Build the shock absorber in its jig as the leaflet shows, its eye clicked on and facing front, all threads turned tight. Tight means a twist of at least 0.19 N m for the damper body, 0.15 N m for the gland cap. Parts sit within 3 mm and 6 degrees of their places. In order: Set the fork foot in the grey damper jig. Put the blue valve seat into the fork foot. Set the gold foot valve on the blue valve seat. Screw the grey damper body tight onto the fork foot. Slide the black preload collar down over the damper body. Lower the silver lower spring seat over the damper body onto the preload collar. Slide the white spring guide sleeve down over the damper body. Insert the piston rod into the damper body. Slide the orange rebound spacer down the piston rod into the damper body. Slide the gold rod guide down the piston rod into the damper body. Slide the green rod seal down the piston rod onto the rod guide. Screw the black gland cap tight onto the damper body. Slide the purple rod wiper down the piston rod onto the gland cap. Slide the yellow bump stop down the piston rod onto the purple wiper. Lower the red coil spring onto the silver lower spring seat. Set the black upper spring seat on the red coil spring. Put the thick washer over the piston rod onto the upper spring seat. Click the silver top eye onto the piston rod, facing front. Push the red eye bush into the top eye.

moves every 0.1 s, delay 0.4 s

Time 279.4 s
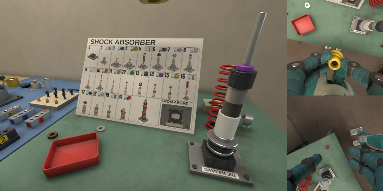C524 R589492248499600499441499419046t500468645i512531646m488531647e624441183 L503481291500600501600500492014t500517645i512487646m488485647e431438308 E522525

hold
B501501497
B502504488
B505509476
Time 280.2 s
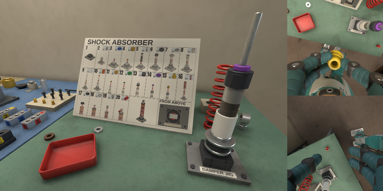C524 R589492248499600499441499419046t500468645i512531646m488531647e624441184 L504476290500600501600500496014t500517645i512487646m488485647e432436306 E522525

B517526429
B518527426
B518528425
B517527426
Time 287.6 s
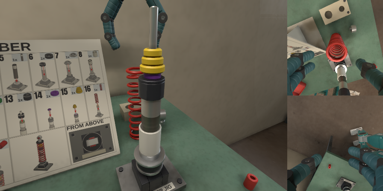C524 R589492248499600499441499419046t500468645i512531646m488531647e624441183 L495503331499600499600501497073t500545646i512456647m488456647e423455311 E522525

L501503499i500501500
L503507498t500496500i500503500m500503500
L504514497t500497500
L503520497t500498500i500502500m500502500
L501523499t500495499i500505499m500505499
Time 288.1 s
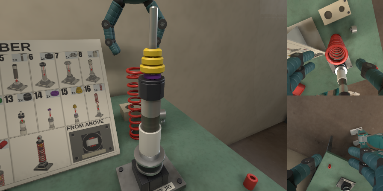C524 R589492248499600499441499419046t500468645i512531646m488531647e624441183 L495506331500600500600500497073t500545646i512456647m488456647e423455311 E522525

L500522500t500499500i500501500m500501500
L500516500t500495500i500504500m500504500e499504500
L500510499t500501500i500499500m500499500
L500504499
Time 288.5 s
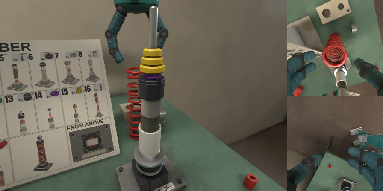C524 R589492248499600499441499419046t500468645i512531646m488531647e624441183 L496512330500600500600500497068t500543646i512458647m488458647e424458311 E522525

L500502500i500499500m500499500
hold
hold
Lt500496500i500504500m500504500
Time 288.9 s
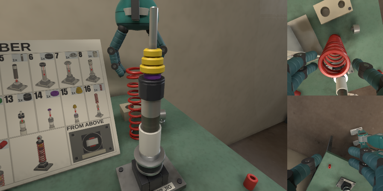C524 R589492248499600499441499419046t500468645i512531646m488531647e624441183 L496519330500600500600500497061t500539646i512461647m488461647e423461311 E522525

Lt500495500i500505500m500505500
Lt500495500i500505500m500505500
Lt500495500i500505500m500505500
Lt500495500i500505500m500505500
Lt500495500i500505500m500505500
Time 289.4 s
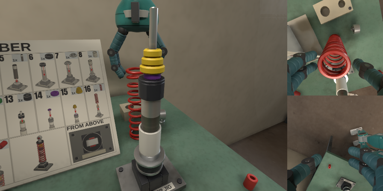C524 R589492248499600499441499419046t500468645i512531646m488531647e624441183 L496520330500600500600500497061t500540646i512461646m488462647e423461312 E522525

Lt500495500i500505500m500505500
Lt500501500i500505500m500505500
Lt500499500i500501500m500501500
Lt500490498i500505499m500506499
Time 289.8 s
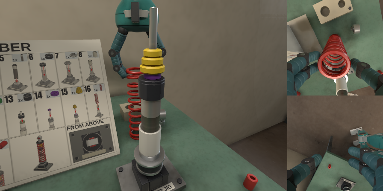C524 R589492248499600499441499419046t500468645i512531646m488531647e624441183 L496519330500600500600500497050t500534646i512467647m488467647e423461312 E522525

Lt500481495i500510497m500512497
Lt500476492i500516495m500517495
Lt500478493i500516496m500518495
Lt500478493i500516496m500518495
hold
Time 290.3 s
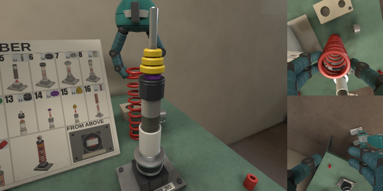C524 R589492248499600499441499419046t500468645i512531646m488531647e624441183 L496520330500600500600500497045t500532646i512470647m488469647e423461312 E522525

Li500516496
hold
hold
hold
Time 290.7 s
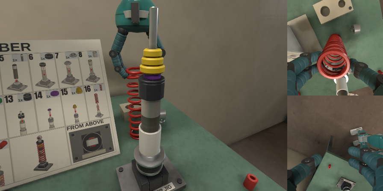C524 R589492248499600499441499419046t500468645i512531646m488531647e624441183 L496520330499600500600501497042t500530645i512471646m488471646e423461312 E522525

hold
L500498500
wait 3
L500492499
L500484499
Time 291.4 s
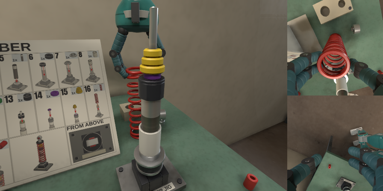C524 R589492248499600499441499419046t500468645i512531646m488531647e624441183 L496520330500600500600500497042t500530645i512472646m488471646e423461311 E522525

L501471498
L500459497
L501450494
L501447491
L501446490
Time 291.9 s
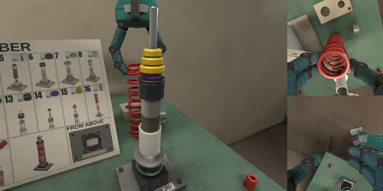C524 R589492248499600499441499419046t500468645i512531646m488531647e624441183 L496517330500600500600500497042t500530645i512472646m488471646e423460311 E522525

L501446490
L502446489e506467491
L502446489e506458486
L502446489e506455482
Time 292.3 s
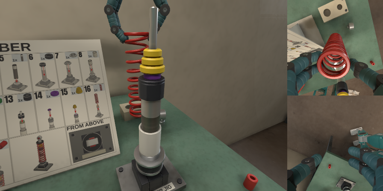C524 R589492248499600499441499419046t500468645i512531646m488531647e624441183 L497497327500600500600500497042t500530645i512472646m488471646e424451310 E522525

L502446489e507459481
L502447490e509461479
L502447490e510461476
L502446488e512461474
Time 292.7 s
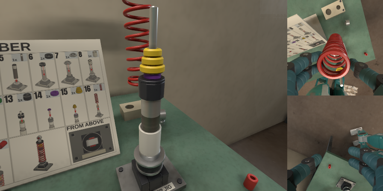C524 R589492248499600499441499419046t500468645i512531646m488531647e624441183 L497473322500600500600500497042t500530645i512472646m488471646e427436306 E522525

Re500500499 L502449486e514465473
L504455475e511471475
L505467463e504480480
L506485455e497487486
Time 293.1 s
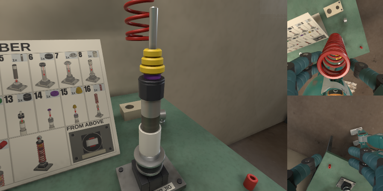C524 R589492248499600499441499419046t500468645i512531646m488531647e624440183 L498453318500600500600500497042t500530645i512472646m488471646e431418297 E522525

L506503452e491493491
L506513454e490495493
L505517461e491497495
L503517476e495499498
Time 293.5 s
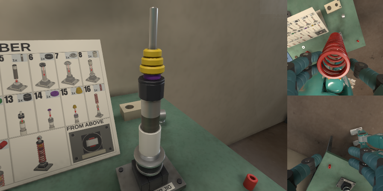C524 R589492248499600499441499419046t500468645i512531646m488531647e624440183 L499431307500600500600500497042t500530645i512472646m488471646e435406286 E522525

L502513489
L501507497
L500502500
hold
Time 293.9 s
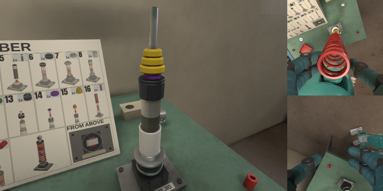C524 R589492248499600499441499419046t500468645i512531646m488531647e624440183 L502436287500600501600500497042t500530645i512472646m488471646e432403283 E522525

hold
L500499504
L501500510499500500500
L501502517
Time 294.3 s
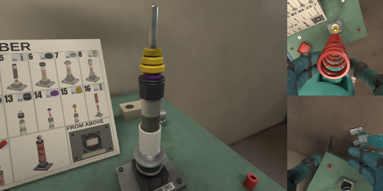C524 R589492248499600499441499419046t500468645i512531646m488531647e624440183 L503440284500600500600500497042t500530645i512472646m488471646e431403283 E522525

L502503522499500501500
L502506521499500501500
L501511515
L500516507499500500500
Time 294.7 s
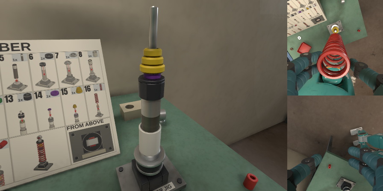C524 R589492248499600499441499419046t500468645i512531646m488531647e624440183 L503440286500600499600500497042t500530645i512472646m488471646e431404284 E522525

L500519502
L500521500e494504503
L500521499
L500524499
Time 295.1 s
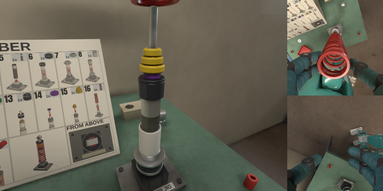C524 R589492248499600499441499419046t500468645i512531646m488531647e624440183 L503443295499600498600501497042t500530645i512472646m488471646e432407288 E522525

L500528500
L500529500
L500529499
L500529499e497507505
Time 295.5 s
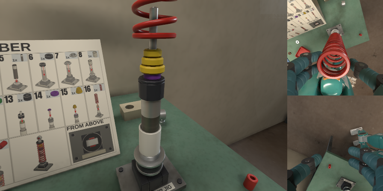C524 R589492248499600499441499419046t500468645i512531646m488531647e624440183 L503452295499600497600501497042t500530645i512472646m488471646e431410290 E522525

L500529499e499506505
L500529500e500508506
L501529500e501508506
L500530500
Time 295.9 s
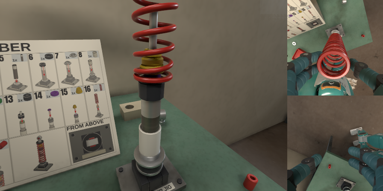C524 R589492248499600499441499419046t500468645i512531646m488531647e624440183 L503465295499600497600501497042t500530645i512472646m488471646e429414293 E522525

L500529499
L500528499
L500525499
L500519499
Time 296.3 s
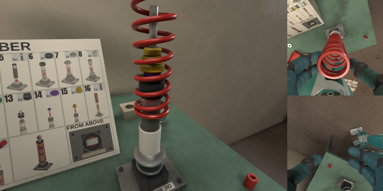C524 R589492248499600499441499419046t500468645i512531646m488531647e624440183 L504479296499600497600501497042t500530645i512472646m488471646e429417296 E522525

L500514500
L500511500
L500511500
L500510500
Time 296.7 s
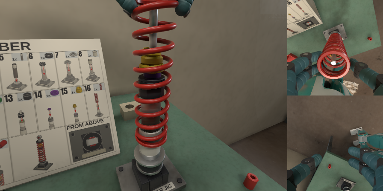C524 R589492248499600499441499419046t500468645i512531646m488531647e624440183 L504492295499600497600501497042t500530645i512472646m488471646e430421299 E522525

L500507500
L500503499
hold
hold
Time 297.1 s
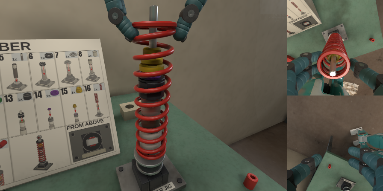C524 R589492248499600499441499419046t500468645i512531646m488531647e624440183 L504498295499600497600501497042t500530645i512472646m488471646e431424301 E522525

hold
L500501500t500489497i500508498m500509498
Lt500501500i500501500m500501500
Lt500501500i500498500m500499500
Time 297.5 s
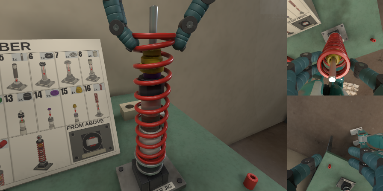C524 R589492248499600499441499419046t500468645i512531646m488531647e624440183 L504500295499600497600501497042t500530645i512472646m488471646e431425301 E522525

Lt500502500i500497500m500497500
Lt500503500i500496500m500496500
Lt500508500i500491500m500492500
Lt500509500i500489500m500490500
Lt500506500i500492500m500493500
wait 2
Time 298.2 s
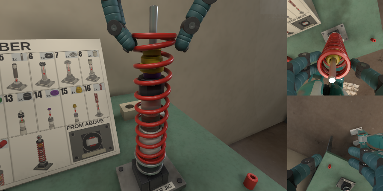C524 R589492248499600499441499419046t500468645i512531646m488531647e624440183 L504501295499600497600501497050t500534645i512468646m488467646e431425301 E522525

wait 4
L500501501
hold
hold
hold
E509497
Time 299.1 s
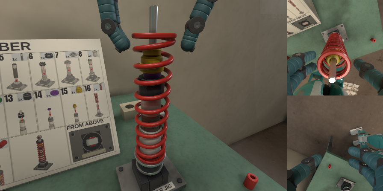C524 R589492248499600499441499419046t500468645i512531646m488531647e624440183 L504501295499600497600501497065t500541645i512459646m488459646e431425301 E522525

E532489
E561480
E582473
E583473
E562480
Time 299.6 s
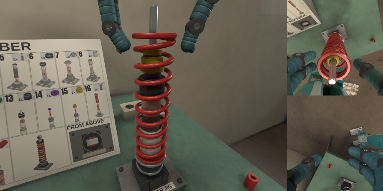C524 R589492248499600499440499420046t500468645i512531646m488531647e624440182 L504501295499600497600501496065t500541645i512459646m488459646e432425302 E522525

hold
hold
hold
hold
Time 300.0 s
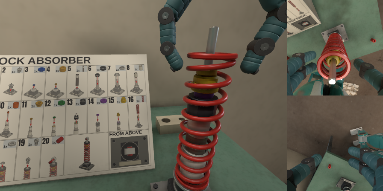C519 R591494220499600500420499440046t500468645i512531646m488531647e606443148 L524503291498600498594501467065t500541645i512459646m488459646e457427318 E539519

hold
hold
L500494500t500502500i500499500m500499500
L500486500t500506500i500495500m500495500e496492496
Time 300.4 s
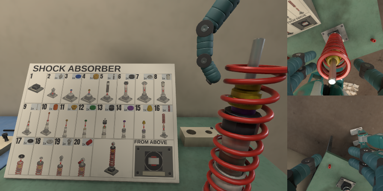C516 R590495209499600500413499451046t500468645i512531646m488531647e595444136 L532504288498600498590501456065t500541645i512459646m488459646e468428323 E546517

L500473500e493486493
L500461501
L498455503
L494452508500501500500
L485458518501503500500
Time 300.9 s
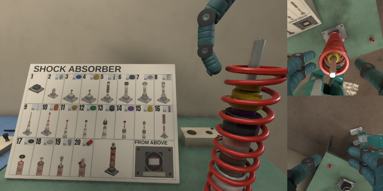C517 R590495209499600500413499451046t500468645i512531646m488531647e595444136 L531502287498600498590501456068t500543645i512458646m488458646e467427322 E546517

L476468528501504500500
L470481536500505500500e461503507
L467492539500505500500
L466500540500505500500
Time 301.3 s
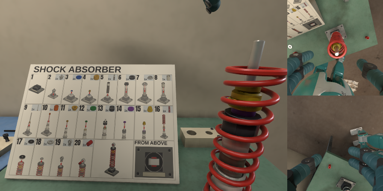C516 R590496209499600500413499451046t500468645i512531646m488531647e595444136 L529481290498600498589501455075t500547645i512455646m488455646e462421319 E546517

L466505540501505500500
L466506540501505500500
L466506540501505500500
L466506540501505500500
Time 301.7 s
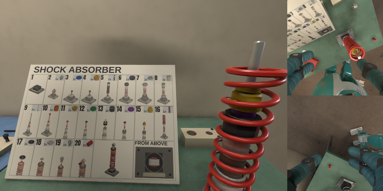C516 R590496209499600500413499451046t500468645i512531646m488531647e595444136 L516473305499600498586500449075t500547645i512455646m488455646e446423322 E546517

L466506540500505500500e469512497
L467506540500505500500
L467505540501505500500
L466506540501505500500
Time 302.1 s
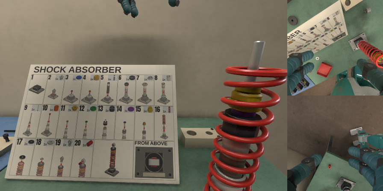C516 R590496209499600500413499451046t500468645i512531646m488531647e595444136 L501476323499600499581500442075t500547645i512455646m488455646e429431325 E546517

L466506540501505500500
L466506540501505500500
L467507539501506500500
L468512538501505500500
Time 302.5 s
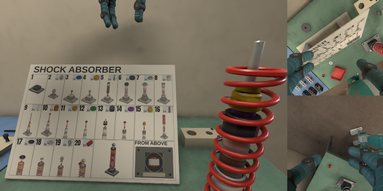C516 R590496209499600500413499451046t500468645i512531646m488531647e595444136 L486479341500600499577500436075t500547645i512455646m488455646e417436324 E546517

L470519535501505500500
L475531529500504500500
L481541522500503500500
L484547518501502500500
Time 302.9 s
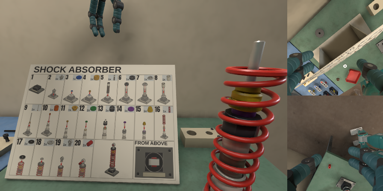C516 R590496209499600500413499451046t500468645i512531646m488531647e595444136 L471482358500600500571500430075t500547645i512455646m488455646e409441322 E546517

L486548516501502500500
L490550512
L493551508
L497552504e504505503
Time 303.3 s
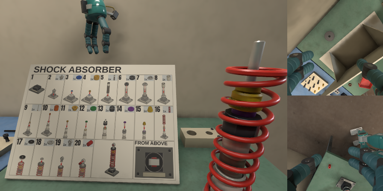C516 R590496209499600500413499451046t500468645i512531646m488531647e595444136 L461497370500600499568500426075t500547645i512455646m488455646e405445321 E546517

L499552501e508504506
L500552500
L500552499
L500549499
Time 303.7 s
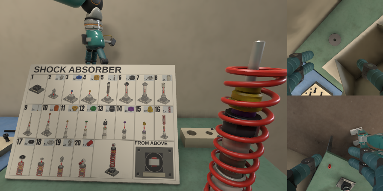C516 R590496209499600500413499451046t500468645i512531646m488531647e595444136 L457519375500600500567500425075t500547645i512455646m488455646e405448322 E546517

L500542500
L500530500500501499500
L500518500
L499508500
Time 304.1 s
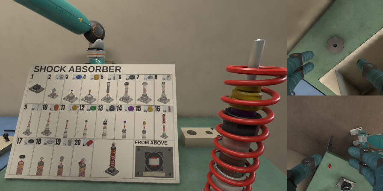C516 R590495209499600500413499451046t500468645i512531646m488531647e595444136 L457539376500600500566500425075t500547645i512455646m488455646e409451326 E546517

hold
hold
hold
L501503500t500497500i500502500m500502500
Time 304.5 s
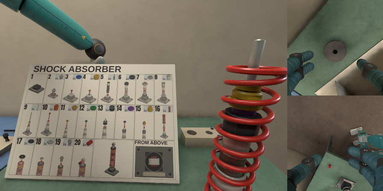C516 R590495209499600500413499451046t500468645i512531646m488531647e595444136 L457553376500600500566500425075t500547645i512455646m488455646e413455329 E546517

L501508500t500490500i500508500m500508500
L500515499t500497500i500503500m500503500
L500521499t500489499i500509500m500509500
L500523499t500501500i500499500m500499500
L500522499e512506506
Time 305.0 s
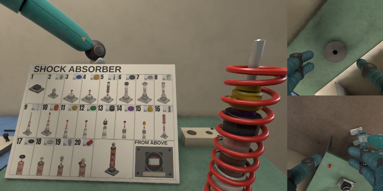C516 R590495209499600500413499451046t500468645i512531646m488531647e595444136 L457555376500600500566500425073t500546645i512455646m488455646e413455329 E546517

L500517500e510506505
L501510501
L500504500t500501500
L500502499
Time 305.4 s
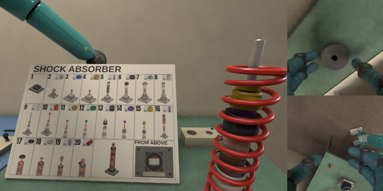C516 R590495209499600500413499451046t500468645i512531646m488531647e595444136 L457563375500600500566500425061t500539645i512461646m488461646e416459331 E546517

hold
hold
Lt500495500i500505500m500505500
hold
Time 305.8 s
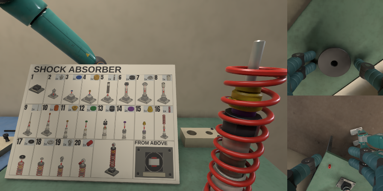C516 R590495209499600500413499451046t500468645i512531646m488531647e595444136 L457568375500600500566500425066t500542645i512459646m488459646e419461332 E546517

Lt500495500i500505500m500505500
Lt500495500i500505500m500505500
Lt500495500i500505500m500505500
Lt500495500i500505500m500505500
Lt500499500i500500501m500500501
Lt500495499i500503500m500503500
